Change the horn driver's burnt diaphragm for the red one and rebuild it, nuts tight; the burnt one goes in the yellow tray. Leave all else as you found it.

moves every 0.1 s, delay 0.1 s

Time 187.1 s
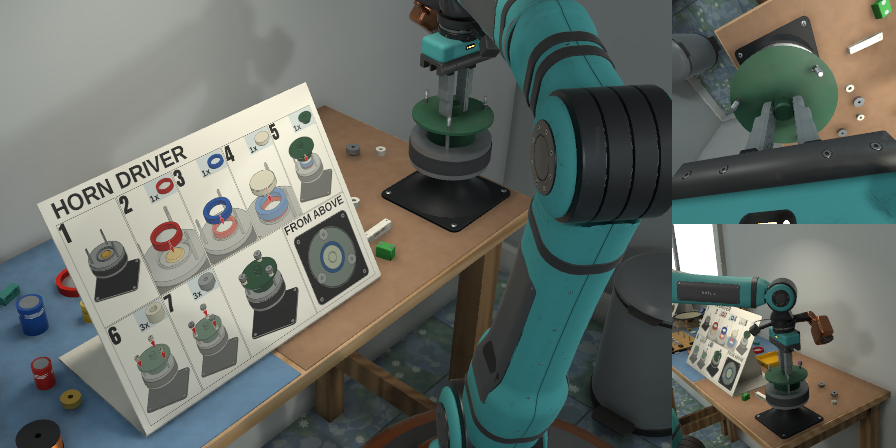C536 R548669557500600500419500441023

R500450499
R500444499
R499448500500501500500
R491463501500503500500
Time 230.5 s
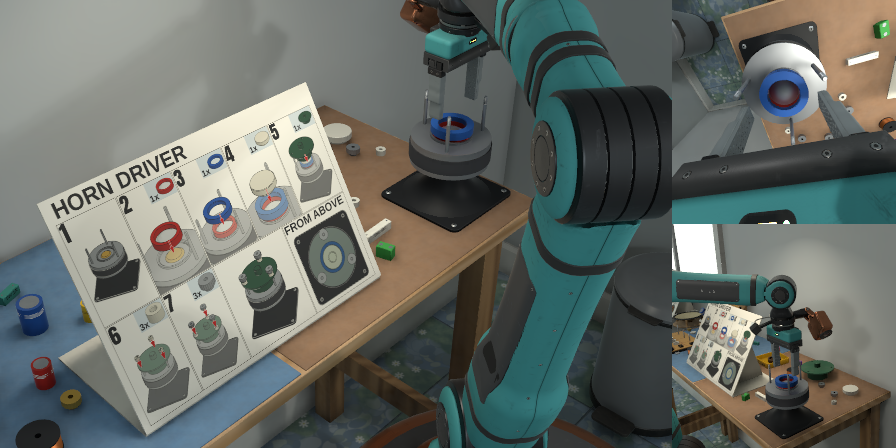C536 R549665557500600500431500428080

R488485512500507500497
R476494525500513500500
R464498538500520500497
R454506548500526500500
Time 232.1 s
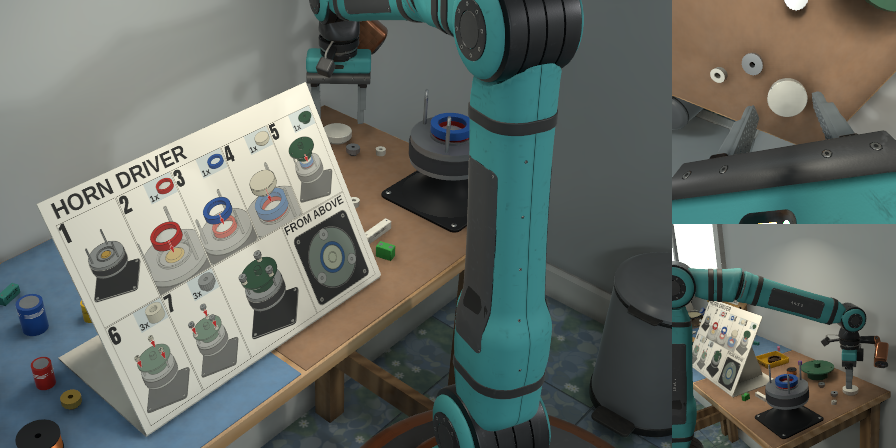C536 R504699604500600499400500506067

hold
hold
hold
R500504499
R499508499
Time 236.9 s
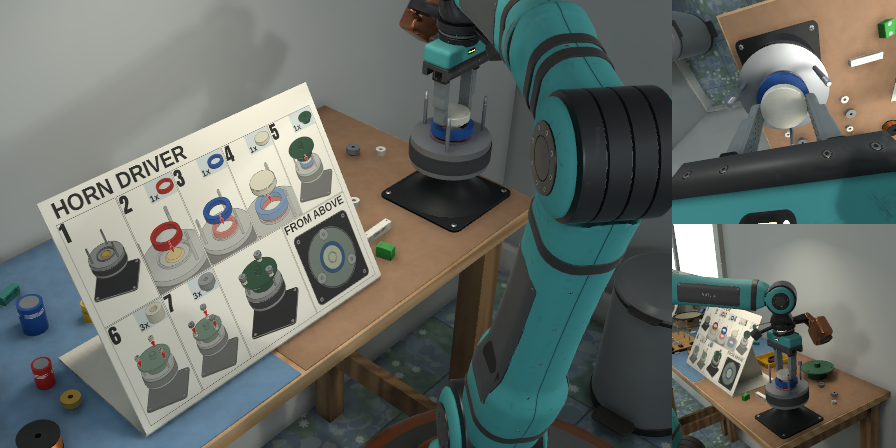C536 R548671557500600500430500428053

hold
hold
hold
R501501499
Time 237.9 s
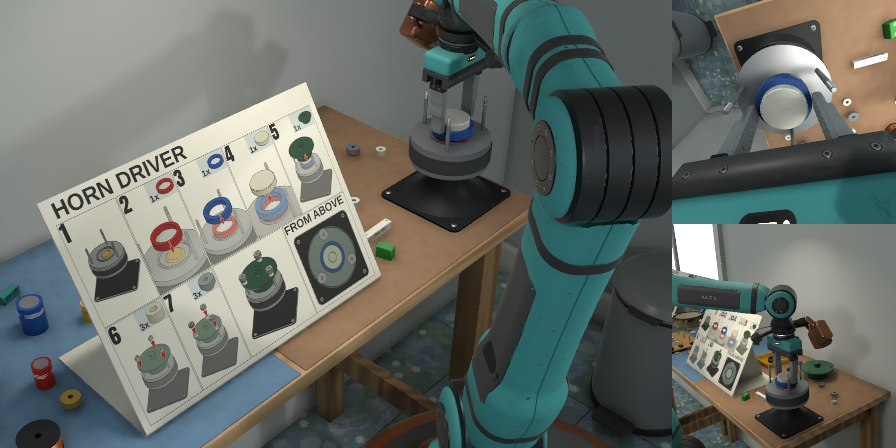C536 R549674557500600500430500428067

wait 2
R500491500
R500481500
R500465500
R500455499
R499459499
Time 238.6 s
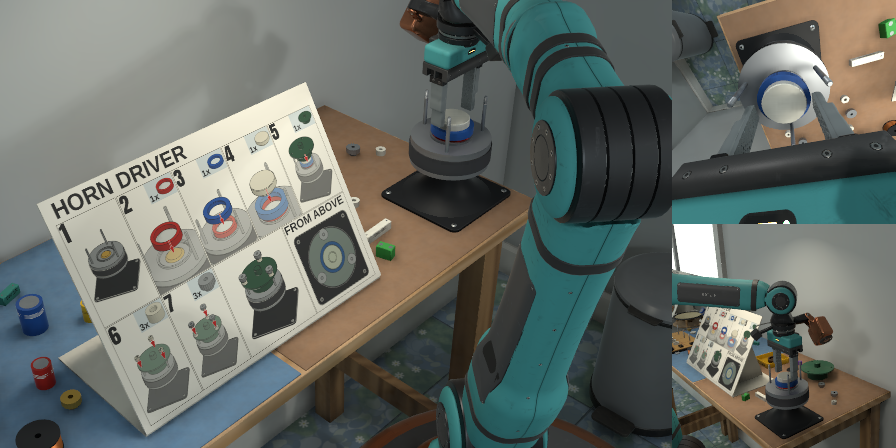C536 R548668557500600500430500428067

R495469500500502500497
R482483503500507500500
R466492506500512500495
R447496510500519500500
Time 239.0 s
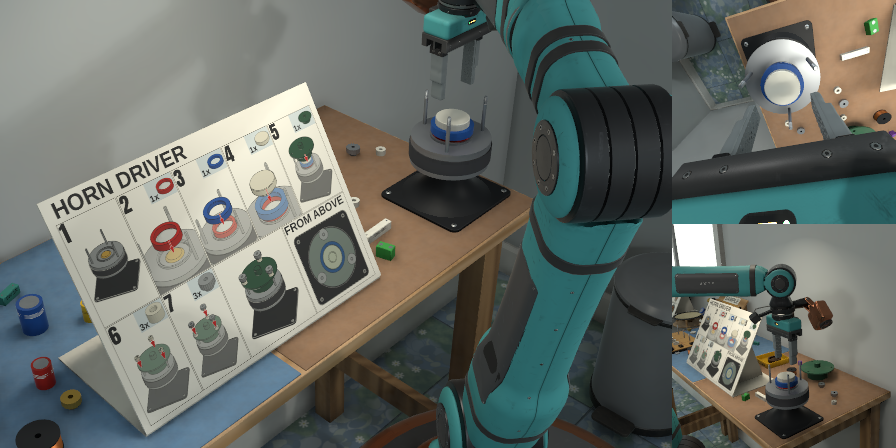C536 R547659557500600500429500430064

R432498513500524500496
R422499515500528500500
R417501516500529501496
R415508516500530501500
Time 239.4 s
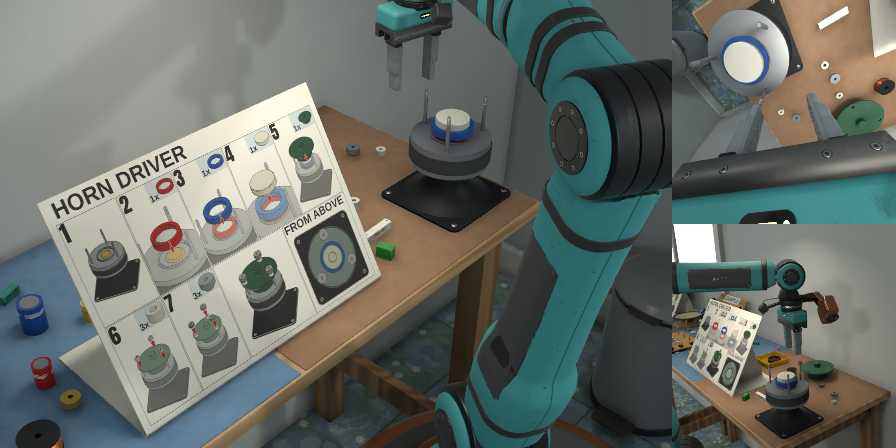C536 R529658561501600500415501447054

R414518516500530501495
R413537516500530501500
R413554516500530501496
R416568516500530501500
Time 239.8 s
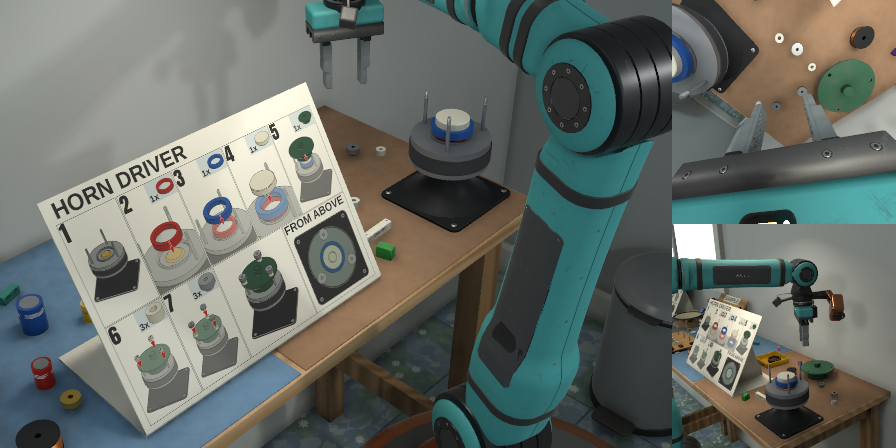C536 R503663567501600500403501476045

R420572515500528501500
R434564511501523501500
R450549508501518501500
R470529504
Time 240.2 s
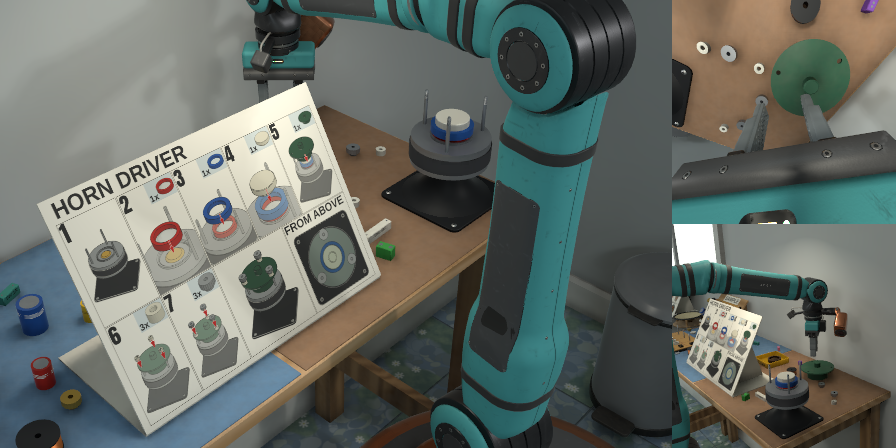C536 R478683572501600499400501506041

R485514502
hold
R499501500500501501500
hold
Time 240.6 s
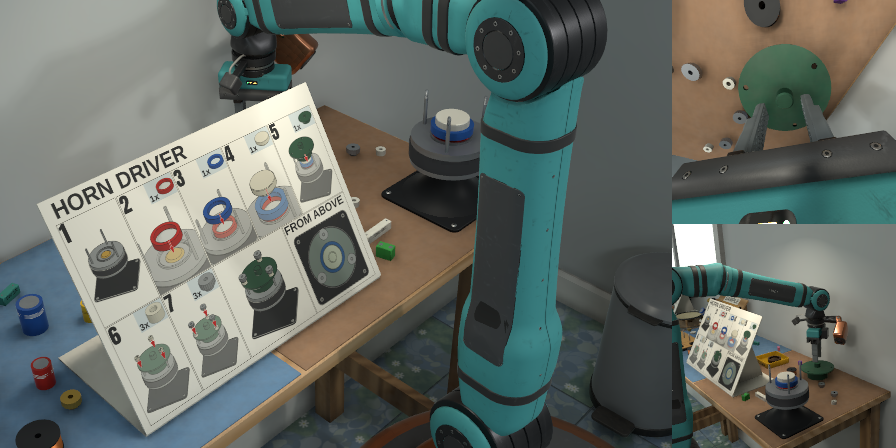C536 R470691573500600500401500516041

hold
R501505500
R501511500
R500517500
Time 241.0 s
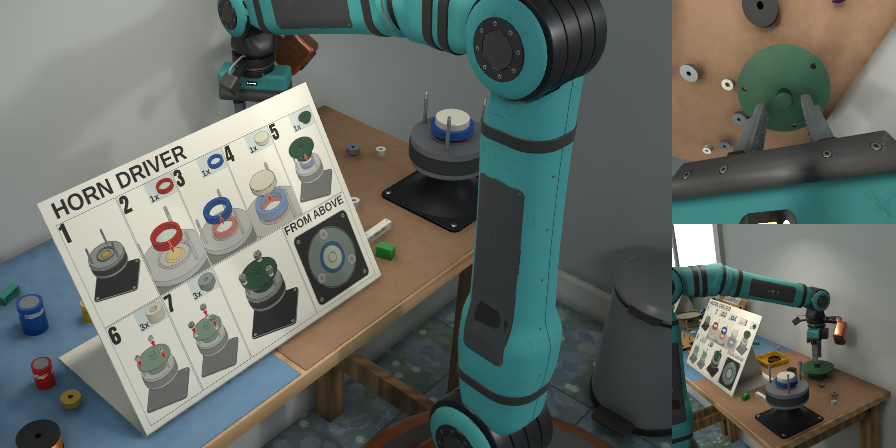C536 R470692573500600500401500516041

R500519499
R500515499
R501509499
hold
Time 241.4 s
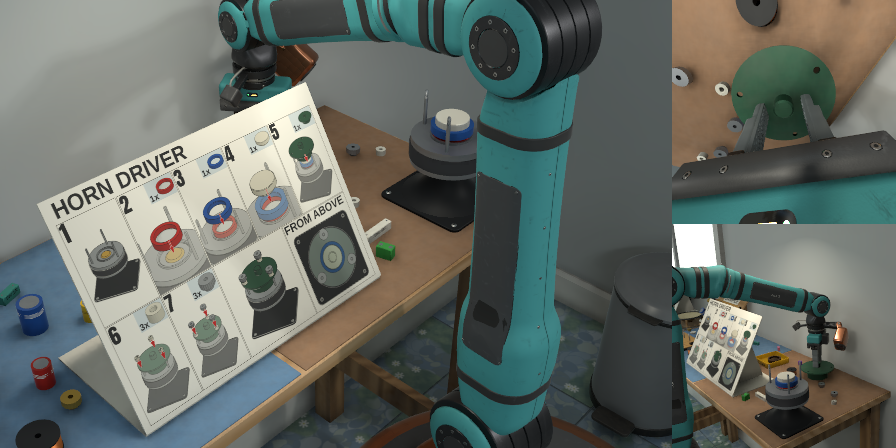C536 R470697573500600500401500516041

hold
hold
R500499499500500500471
hold
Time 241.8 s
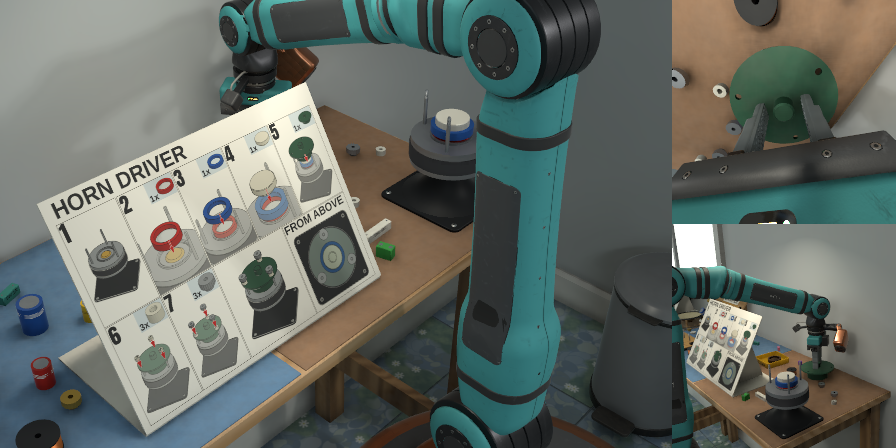C536 R470698573500600500401500516041

hold
hold
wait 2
R501489500
R502477499
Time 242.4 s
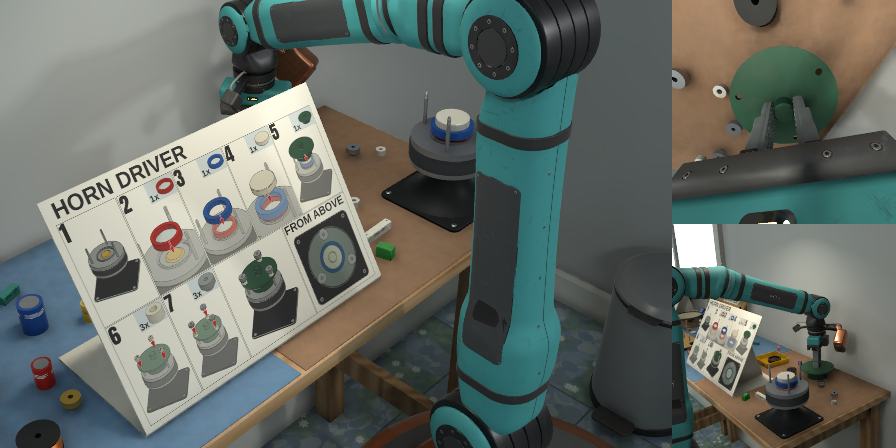C536 R470698573500600500401500516023

R510455498500497500500
R522437495500493500500
R542421491500487500500
R560414487500481500500
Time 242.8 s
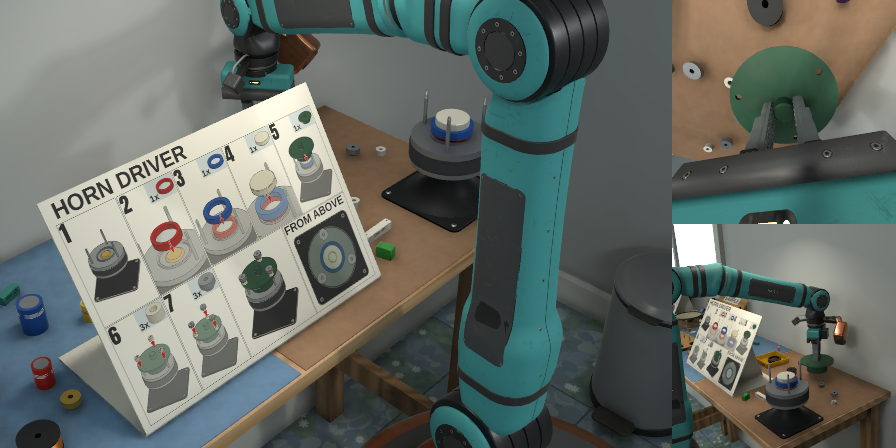C536 R474685573500600500401500512023

R575412484500476500500
R583415483500473500500
R587429481500472500500
R588445481500472499500
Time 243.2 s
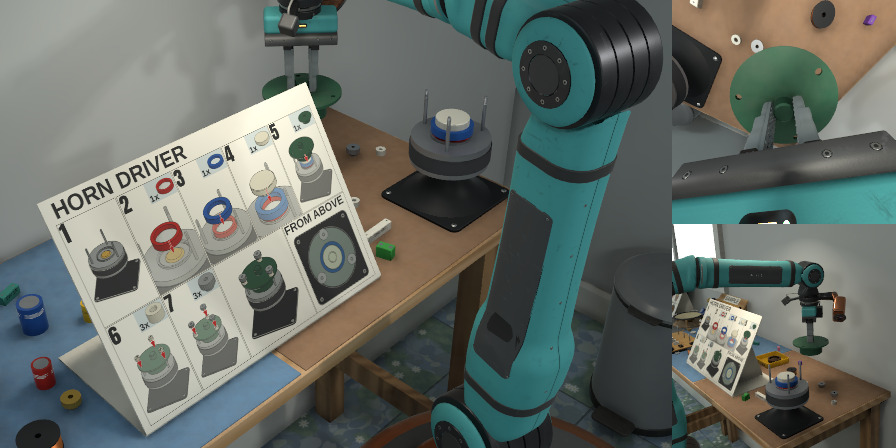C536 R492662569499600500400499491023

R589466480500472499500
R589481481500472499500
R589492481500472499500
R586497481500472499500
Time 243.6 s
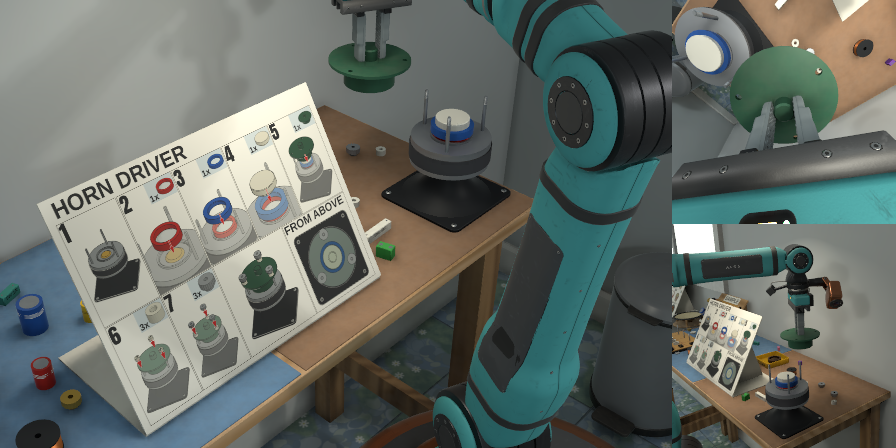C536 R519649563499600500407499462023

R575499483500476499500
R560499486500480499500
R540501491500487499500
R523504495
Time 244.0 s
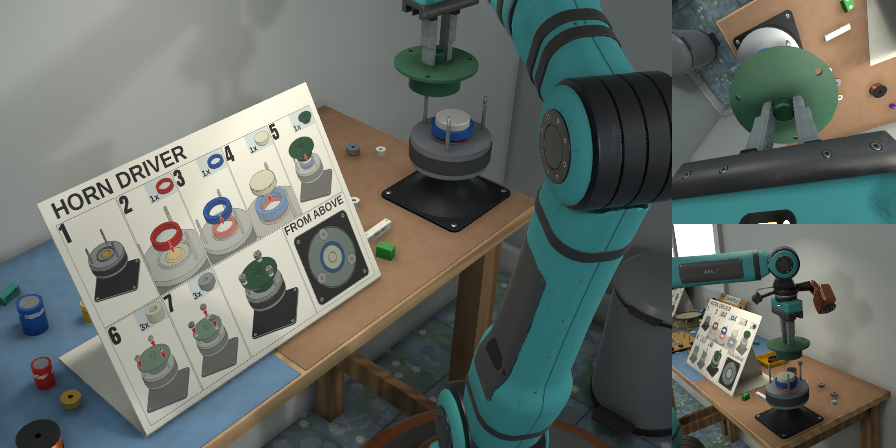C536 R543648558499600500421499439023

R511517497
R504530499
R502536499
R501532499
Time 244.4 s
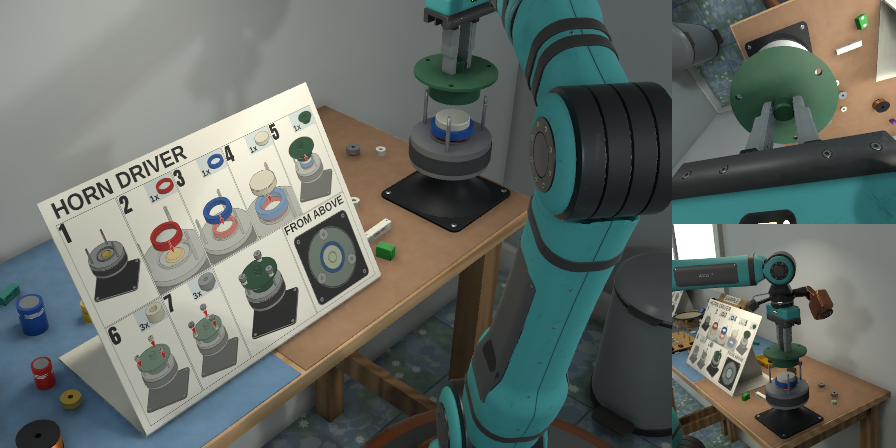C536 R548654557500600499425500434023

R501521499
hold
hold
hold
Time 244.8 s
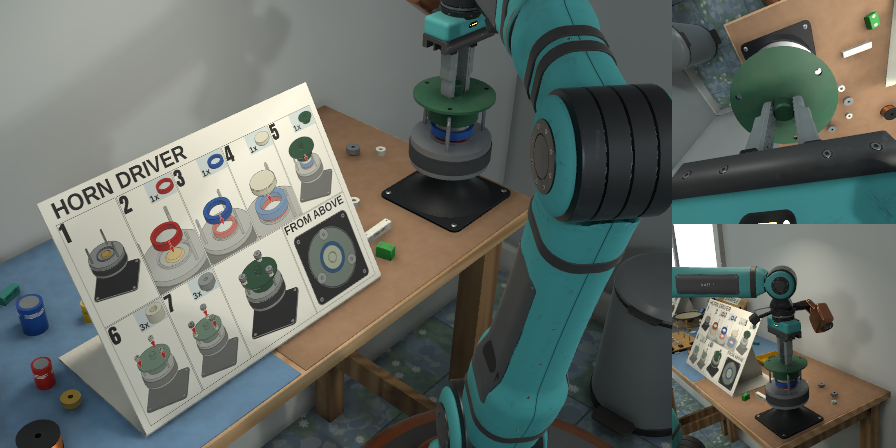C536 R548661557500600500425500434023

hold
hold
R501500499
R501503499
R501506499
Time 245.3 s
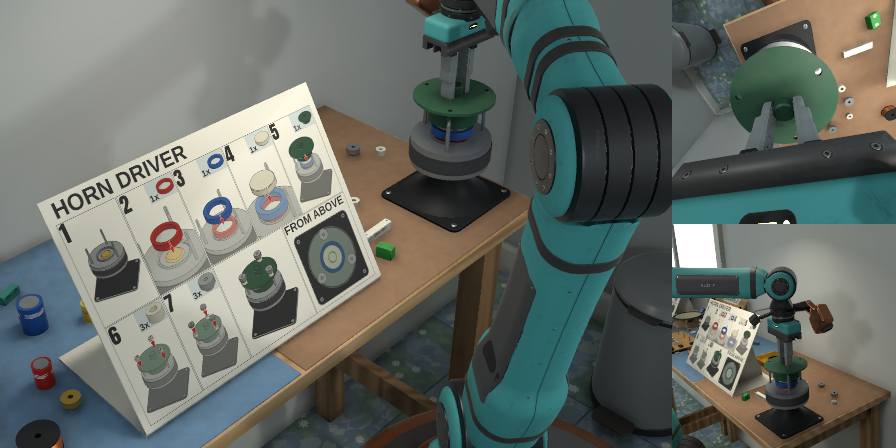C536 R548661557500600500425500434023

R500510499
R500513499
R500514499
R501515499
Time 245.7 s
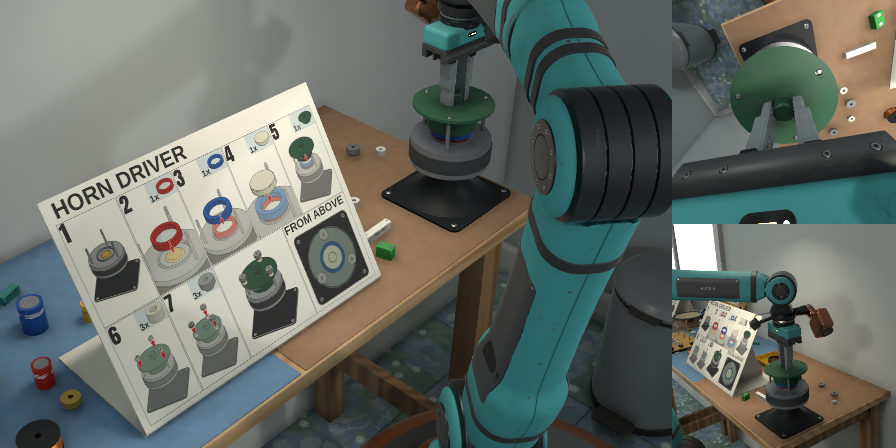C536 R548665557500600500425500434023

R501514499
hold
hold
hold
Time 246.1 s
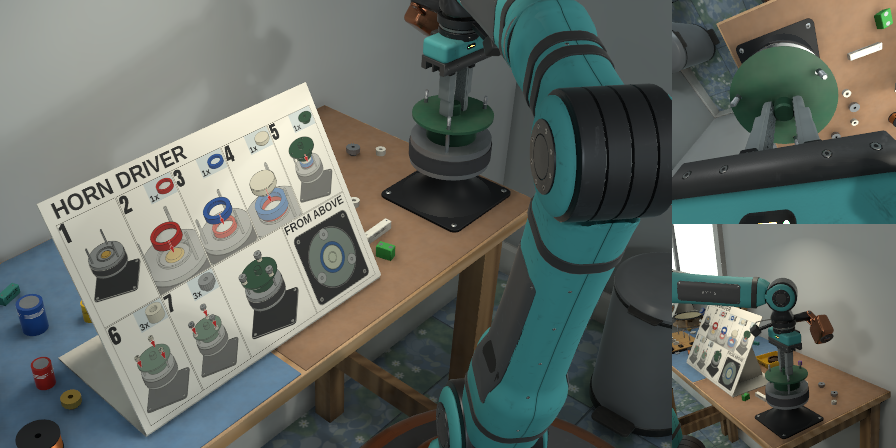C536 R549669557500600500425500434023

R500500499
hold
hold
R501501499500500500517
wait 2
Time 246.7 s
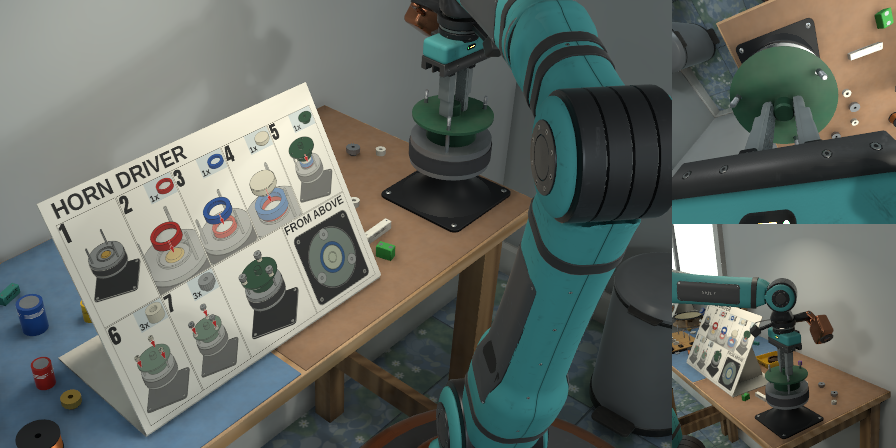C536 R549669557500600500425500434040

hold
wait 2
R500491499
R500483499
R500472499
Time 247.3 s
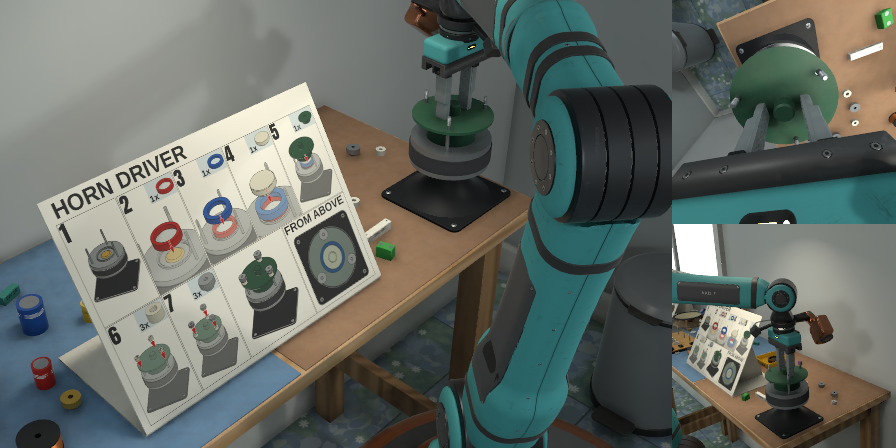C536 R549669557500600500425500434040

R499466500
R494471507500504500500
R487480516500509500496
R476490532500517500500
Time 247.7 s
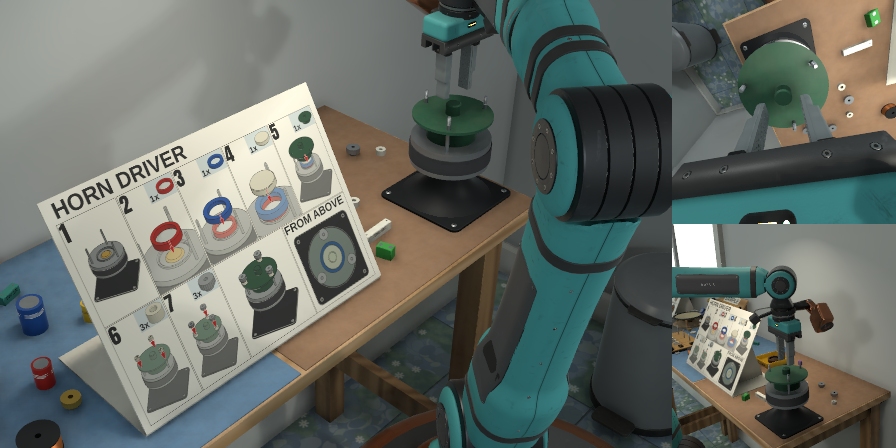C536 R548660558500600500424500436040

R466497545500523500497
R458507556500529500500
R453518561500532500500
R454537560500531500500
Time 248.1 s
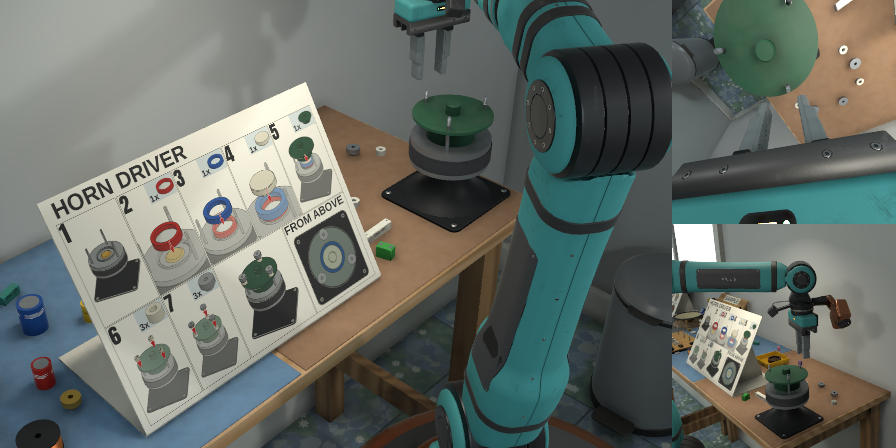C536 R538659572500600500410500456033

R457554554500529501497
R467568542501522501500
R477576528501515501500
R488578515501509500500
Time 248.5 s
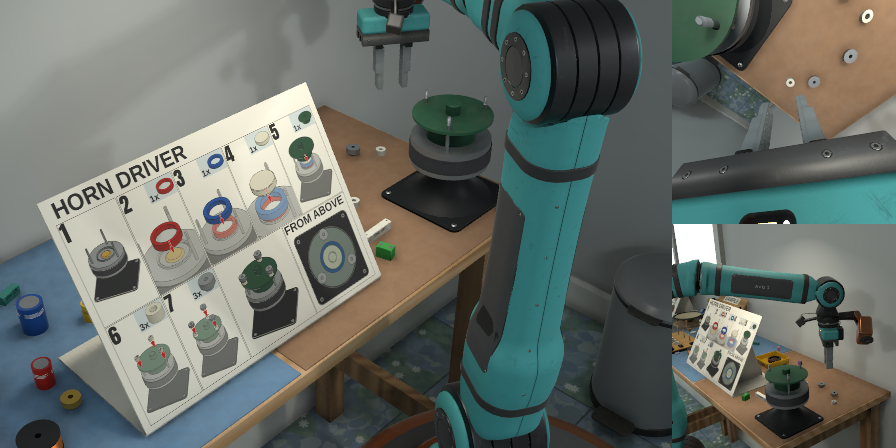C536 R524678589500600499401500485030

R495575506
R499562501
R500546499
R500527498
